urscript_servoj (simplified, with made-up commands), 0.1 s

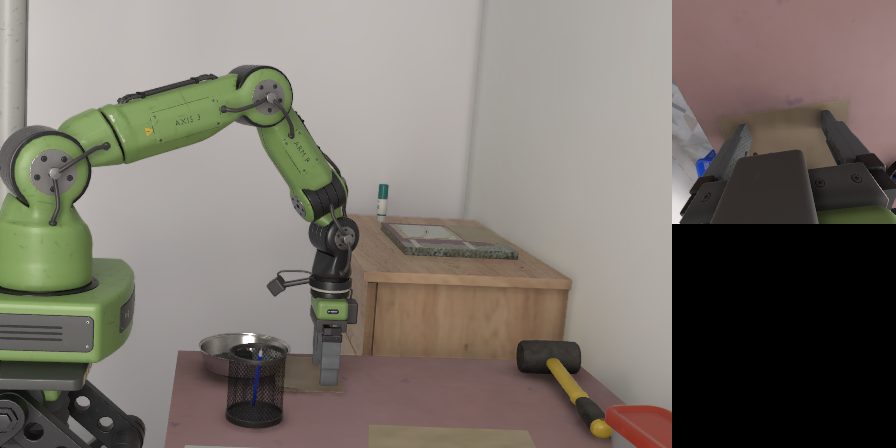R joints -22 64 0 89 -1 27 22, 442 171 13, 0 0 -100, 1 -100 0, 94. Torso joints 204. Camera 247 -1250 493, 14 98 -17, 99 -13 7
servoj([-0.3857, 1.1177, -0.0075, 1.5466, -0.0091, 0.4734, 0.3778])
rq_move(1)
set_torso([0.204])

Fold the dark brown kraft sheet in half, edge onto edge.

servoj([-0.3829, 1.1194, -0.0099, 1.5501, -0.0092, 0.4700, 0.3744])
